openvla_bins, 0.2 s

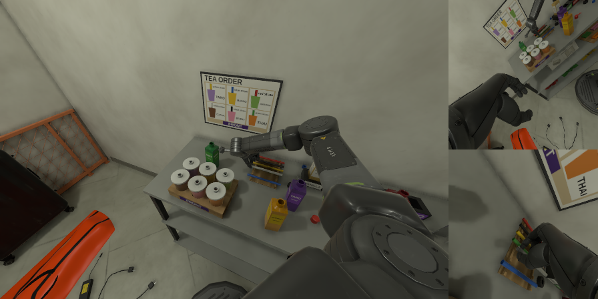R 147 86 823, 31 81 50, 39 -59 71, 0, tips 15 37 124, 16 58 125, 6 44 69, -10 40 60, -21 39 55. L -450 173 234, 0 76 65, -50 56 -66, 37, tips 15 -20 124, 24 -73 125, 7 -73 125, -10 -40 66, -22 -39 60. Base. Head -30 40. Camera 664, 0 -76 -65

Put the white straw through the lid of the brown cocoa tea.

110 111 106 125 106 138 0 128 128 128 128 128 128 128 128 126 128 129 126 128 129 127 128 128 128 128 128 128 99 128 128 128 128 128 128 128 128 128 128 128 128 128 128 128 128 128 128 128 128
